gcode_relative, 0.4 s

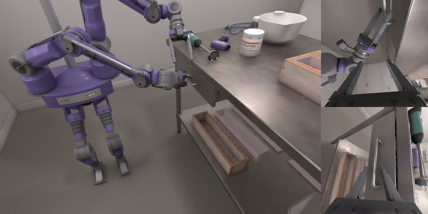R 196 585 50, -50 71 -50, 0 58 82, 39. L 245 531 207, 69 -12 -72, 17 99 0, 70. Camera 986 192 583, -75 21 -63, 33 94 -8

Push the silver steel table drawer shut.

T1 G91 G1 X25.1 Y-35.4 Z25.7 A0.0 B0.0 C-0.1 S69.2
T2 G91 G1 X-0.1 Y0.1 Z0.0
